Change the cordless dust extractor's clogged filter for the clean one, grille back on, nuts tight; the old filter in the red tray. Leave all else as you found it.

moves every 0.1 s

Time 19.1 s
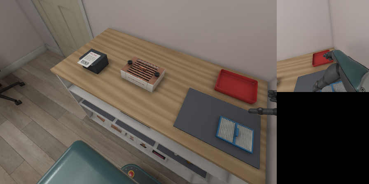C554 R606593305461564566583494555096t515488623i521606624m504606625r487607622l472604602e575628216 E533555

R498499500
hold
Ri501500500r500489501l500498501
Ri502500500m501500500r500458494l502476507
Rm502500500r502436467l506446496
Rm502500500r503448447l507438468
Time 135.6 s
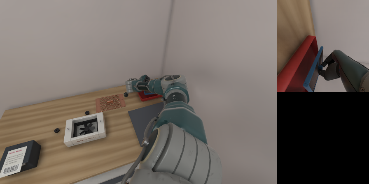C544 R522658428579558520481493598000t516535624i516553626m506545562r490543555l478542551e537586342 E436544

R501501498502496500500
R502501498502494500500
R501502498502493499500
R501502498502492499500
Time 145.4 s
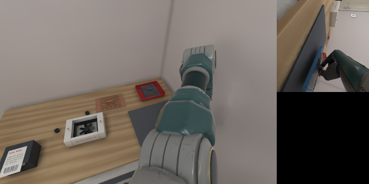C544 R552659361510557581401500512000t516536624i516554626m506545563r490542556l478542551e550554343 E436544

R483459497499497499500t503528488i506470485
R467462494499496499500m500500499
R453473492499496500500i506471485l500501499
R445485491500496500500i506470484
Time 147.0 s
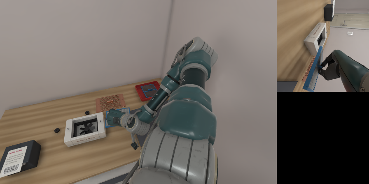C544 R469643349494561579401504490000t516537624i516553626m507545563r490543556l478542551e549555344 E436544

R442500490499496499500
R442500490500495499500
R443500490500495500500
R445500490499495500500
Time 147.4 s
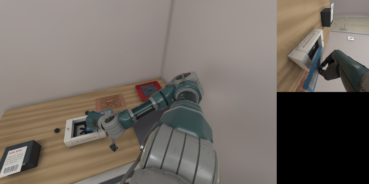C544 R445643345490562578401504484000t516537624i516553626m507545563r490543556l478542551e547585340 E436544

R451502491499496499500
R459506492500497499500
R472512494500497500500
R485516496
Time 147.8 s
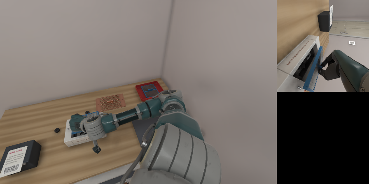C544 R428646343487563577402505480000t516537624i516553626m507545563r490543556l478542551e535601336 E436544

R495512498
R499505498500499500500
hold
hold
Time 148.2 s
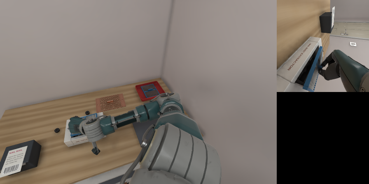C544 R427649342486563576403505478000t516537624i516553626m507545563r490543556l478542551e534603335 E436544

hold
hold
R501499499
R502498499
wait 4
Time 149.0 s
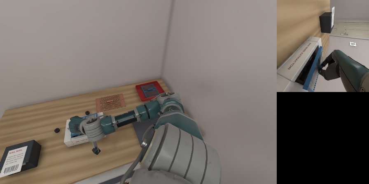C544 R427649342486563576403505478000t516537624i516553626m507545563r490543556l478542551e534603335 E436544

R501500499500499501500
R501500498499498502500
R501500498499497503500
R500501498
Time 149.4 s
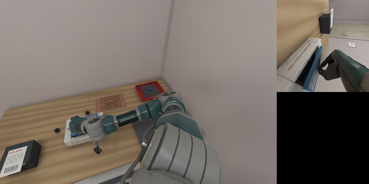C544 R427649342482564575403502475000t516537624i516553626m507545563r490543556l478542551e536602335 E436544

R500504499
R499505499
R498504500
R498504501
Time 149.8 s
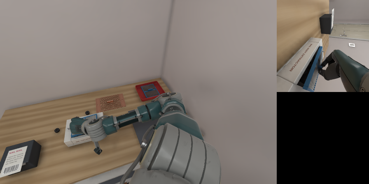C544 R426651342482564575403502475000t516537624i516553626m507545563r490543556l478542551e536603335 E436544

R498504500
R500505499500500501500
R501505498501500502500
R501505499501500503500
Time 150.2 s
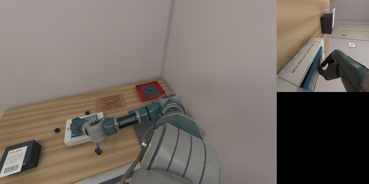C544 R426653343481563575403500475000t516537624i516553626m507545563r490543556l478542551e536604334 E436544

R501506498502500504500
R501506498502500504500
R502506498503500504500
R502505498503500504500
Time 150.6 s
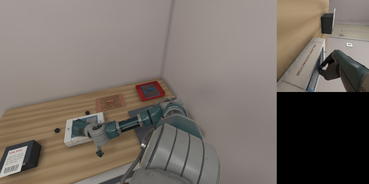C544 R426656343477559577403495475000t516537624i516553626m507545563r490543556l478542551e538607331 E436544

R502506498502500504500
R501506498502500503500
R500506499
R500505499
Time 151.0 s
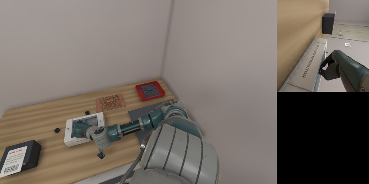C544 R426659342475557578403493475000t516537624i516553626m507545563r490543556l478542551e539609329 E436544

R500505499
R501505499
R501506499
R501507499
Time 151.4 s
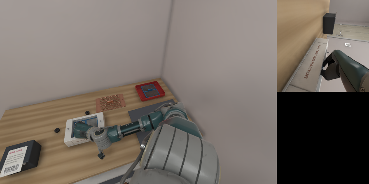C544 R426660343475556579403492475000t514537624i516553626m507545563r490543556l478542551e538610328 E436544

R500499499500500500500
hold
hold
hold
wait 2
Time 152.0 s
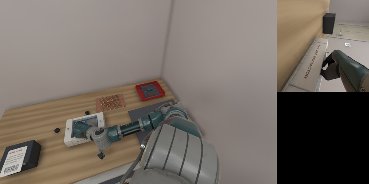C544 R426659343475557579403492475000t515537624i516553626m507545563r490543556l478542551e539610328 E436544

R501499499499500500500t503521492i504477489
Rt501507498i501492497
Rt500499500i500501500
Rt500499500
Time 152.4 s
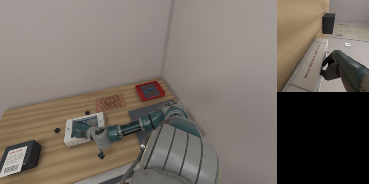C544 R426659343475557578403492475000t515536624i516556626m507545563r490543556l478542551e539610328 E436544

R500498499t500498500i500501500
Rt500498500i500501500
R500496498t500494500i499506499m500500502r500499501l500499501
R501493499t500489500i499513499r500498504
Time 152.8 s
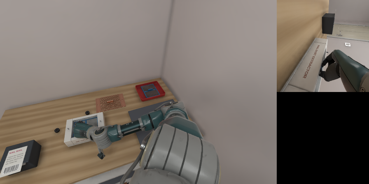C544 R426659342475557578403492475005t515532624i516558626m507545564r490542557l478542551e539610328 E436544

R502482501t500485500i499516499m500499507r500499504l501498505
R504473506501500499500t500483500i499518500m500499504r500498504l500499503
R510472520t500483500i499517500m500499507r500499505l501498506
R517479536500499499500t500485500i500515500m500500506r500499505
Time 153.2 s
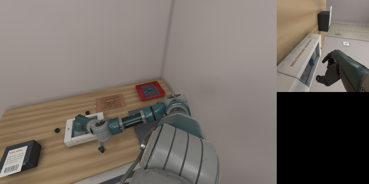C544 R429649348476557578403493475035t515512625i515580626m507543570r490540563l479539556e541603333 E436544

R523488546500499499500t500491500r500501503l501499504
R524495549501499498500t500497500r500500502
R525499549
R524499550501499498500
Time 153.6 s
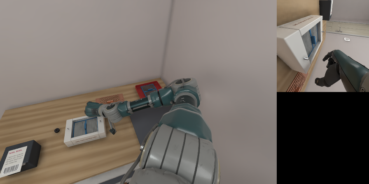C544 R439648368476557578404496473044t515506625i515587625m507544574r490540566l479539559e548587339 E436544

R524499550
R524501549500500498500
R523507546500500498500
R521513541501499498500
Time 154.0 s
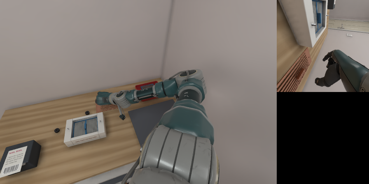C544 R447649386477558578404498473044t515507625i515587625m507544574r490540566l479539559e551579340 E436544

R516521531
R511525520
R506525509500500499500
R502520503
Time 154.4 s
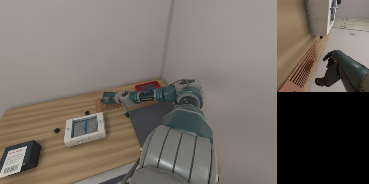C544 R452658396477558578404499472044t515507625i515587625m507544574r490540566l479539559e550587337 E436544

R500512499
hold
hold
hold
hold
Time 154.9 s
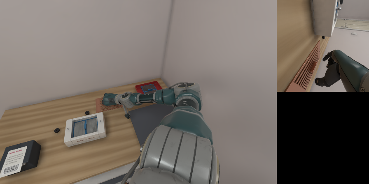C544 R452662396477558578404500472044t515507625i515587625m507544574r490540566l479539559e550591336 E436544

R499508502t500505500i500495500
R498517504
R499521503i500495500
R499515502t500503500i500495500
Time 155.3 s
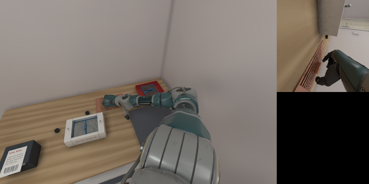C544 R451666397477558578404500472038t515510625i515583625m507544574r490540566l479539559e547596334 E436544

R500508500t500503500i500495500
Ri500495500
Rt500503500i500495500
Rt501504500i500495500
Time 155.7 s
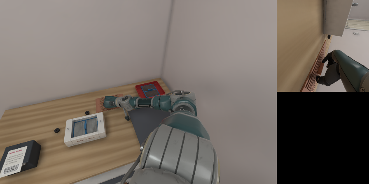C544 R451669398477558578404500472031t515514625i515577625m507544574r490540566l479539559e547599333 E436544

Ri500495500
Rt500504500i500501500
Rt500505500i500501500
Rt499500500i500499500
Rt500505499i500492499m500500499
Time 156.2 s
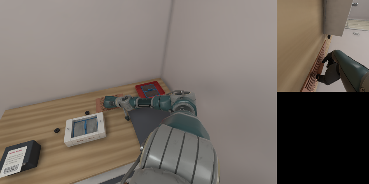C544 R451669398477558578404500472026t515518625i515574626m507544574r490540566l479539559e547599333 E436544

Rt500511498i501486498m500500497r500500497l500500498
R500497499t501516497i502483496
R500495499m500500497r500500497l501500497
R501488499t501517497i502483497m500500497r500500497l501501497
R501483499i502484497m500500497r500500497
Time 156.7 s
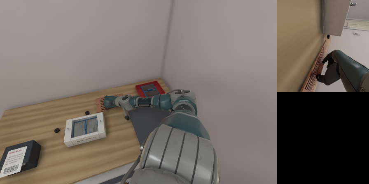C544 R451669398477558578404500472025t515518624i515572625m507544571r490540563l479539557e547597333 E436544

R501485499m500500497r500500497l500500498
R500493498m500500497r500500497l500500498
hold
Rm500500497r500501498l500501498
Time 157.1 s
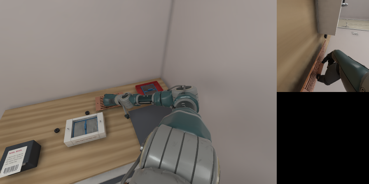C544 R451665398477558578404500472025t515519625i516572626m507544566r491540559l479540553e548594335 E436544

hold
hold
R500484498501500500500m500501498r499501499l500501499
R499470497
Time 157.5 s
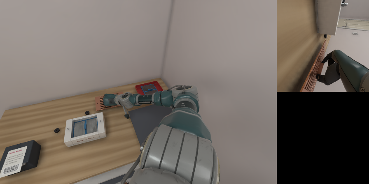C544 R451664398477558578404500472025t515519625i516572626m507544564r491541558l479540552e548592336 E436544

R495459488e506460514
R490462475500500501500r500501499l500501499e503461513
R484471461
R481482454501500501500
